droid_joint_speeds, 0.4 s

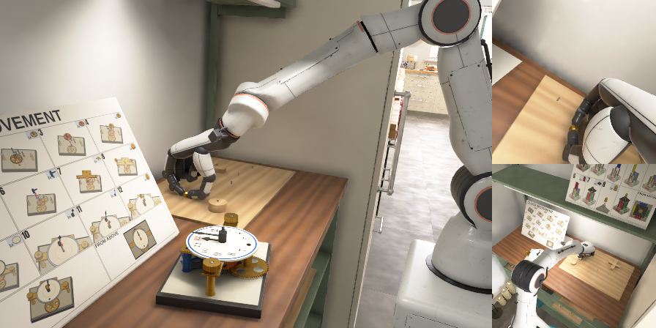R joints -11 16 108 -34 20 33, 716 126 7, 7 0 -100, 100 -4 7, 1, tips 24 49 154, 26 81 156, 9 61 95, -14 57 84, -30 57 76. Torso joints 392. Camera 184 930 390, 40 -87 -29, -90 -44 7

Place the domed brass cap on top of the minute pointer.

[0.00, -0.05, -0.04, 0.11, 0.09, -0.16, 1.00, 0.000, 0.000, 0.000, 0.000, 0.000, 0.000, 0.000, 0.006, -0.006, -0.002, 0.005, -0.005, 0.000, 0.001, -0.005, 0.000]
